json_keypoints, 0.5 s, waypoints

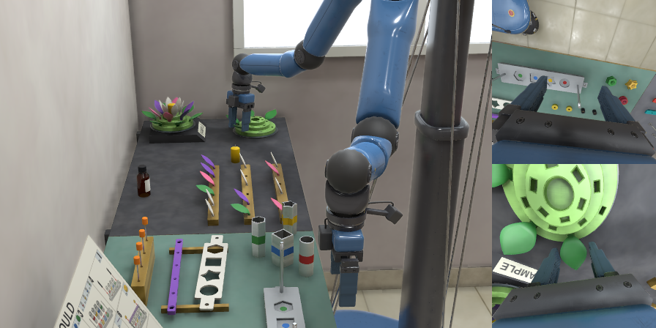R 430 -557 868, 8 9 -99, -70 71 1, 53. L 255 699 1029, 0 0 -100, 0 100 0, 94. Base. Camera 446 1746 1729, -2 -92 -40, -100 2 -1
{"right": {"points": [419.7, -568.2, 987.2, 455.7, -583.1, 867.9, 404.0, -530.9, 868.4]}, "left": {"points": [255.4, 699.0, 1148.6, 255.3, 756.0, 1028.6, 255.3, 642.0, 1028.6]}, "base": [0.0, 0.0, 0.000]}

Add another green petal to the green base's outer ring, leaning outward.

{"right": {"points": [420.1, -562.1, 1057.4, 457.7, -579.5, 938.3, 403.6, -524.1, 938.3]}, "left": {"points": [255.4, 699.2, 1148.4, 255.4, 756.2, 1028.4, 255.4, 642.2, 1028.4]}, "base": [-0.1, -0.2, -0.001]}
